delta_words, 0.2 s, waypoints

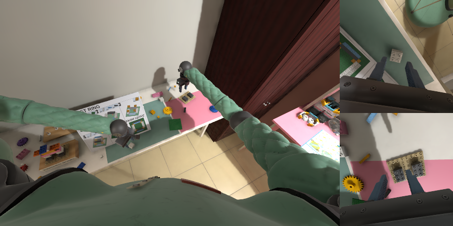R 110 744 749, 1 100 0, 81 -1 59, 45. L -260 781 301, 0 100 0, -45 0 -89, 45. Base. Head 5 55. Camera 846, 0 82 57, 100 0 0

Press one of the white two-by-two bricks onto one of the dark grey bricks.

R left 62 up 4 near 11 cw 3 L right 0 B500500500
